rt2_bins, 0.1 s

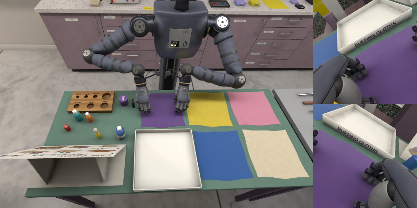R 404 -188 25, 3 19 -98, 100 0 3, 50, tips 15 14 125, 21 79 125, 4 79 125, -12 80 122, -27 82 109. L 405 -26 24, 3 -19 -98, -100 0 -3, 50, tips 15 -14 124, 21 -79 125, 4 -79 125, -12 -80 122, -28 -82 109. Base. Camera 978 -198 826, -59 6 -80, 6 100 3

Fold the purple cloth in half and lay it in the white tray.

0 128 128 127 128 128 128 122 128 128 128 128 128 128 128 128 128 128 128 128 128 128 128 128 127 127 128 128 128 124 128 128 128 128 128 128 128 128 128 128 128 128 128 128 128 128 128 128
